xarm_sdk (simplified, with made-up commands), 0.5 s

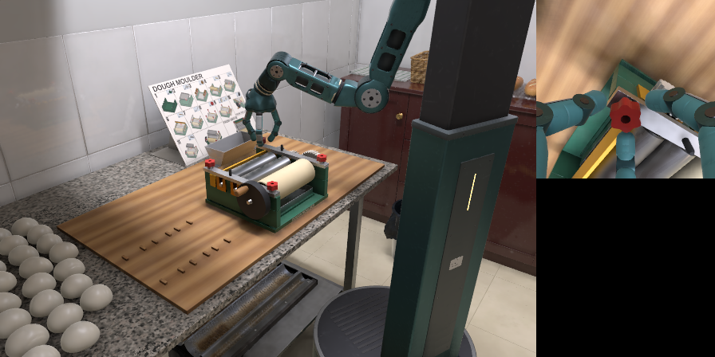R 366 293 147, 0 0 -100, -90 -44 0, 41, tips 0 -29 152, 25 15 153, -25 15 152. Base. Camera -781 876 644, 79 -42 -44, -47 -88 -1
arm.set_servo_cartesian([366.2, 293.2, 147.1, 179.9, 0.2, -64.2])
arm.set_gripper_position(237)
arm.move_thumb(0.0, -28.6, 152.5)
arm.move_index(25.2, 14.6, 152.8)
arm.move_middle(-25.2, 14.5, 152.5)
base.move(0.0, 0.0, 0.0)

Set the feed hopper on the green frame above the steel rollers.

arm.set_servo_cartesian([366.7, 293.0, 147.8, 179.9, 0.2, -60.5])
arm.set_gripper_position(73)
arm.move_thumb(0.0, -18.8, 152.5)
arm.move_index(15.8, 9.0, 152.9)
arm.move_middle(-17.6, 9.5, 152.5)
base.move(0.3, 0.0, 0.0)
